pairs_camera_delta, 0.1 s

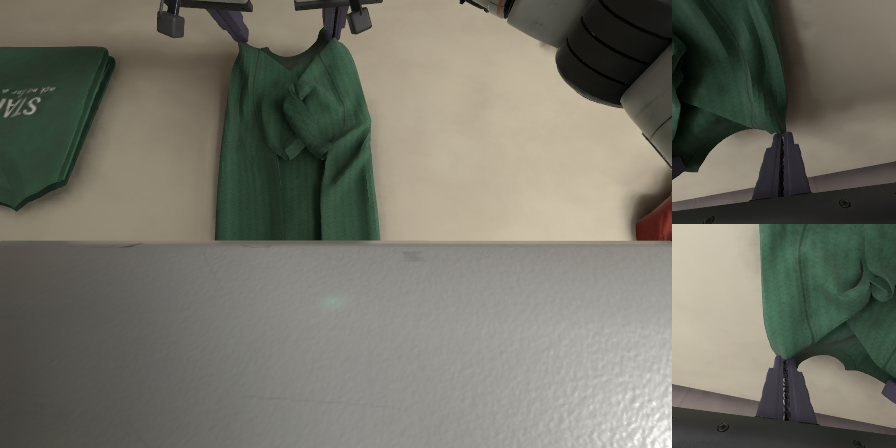R -7 -350 593, -7 -9 99, -99 13 -6, 3. L -175 -349 594, 7 -9 99, -99 -11 6, 2. Base. Head 0 66. Camera 1304, 0 -41 -91

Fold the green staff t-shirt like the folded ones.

R: position x=+4 y=-5 z=-20 rotation rx=+2.0 ry=-0.5 rz=+0.2 grip=+2 | L: position x=-1 y=-7 z=-21 rotation rx=+1.5 ry=+0.0 rz=+0.0 grip=+2 | base forward=+0 left=+0 turn_left=+0.0
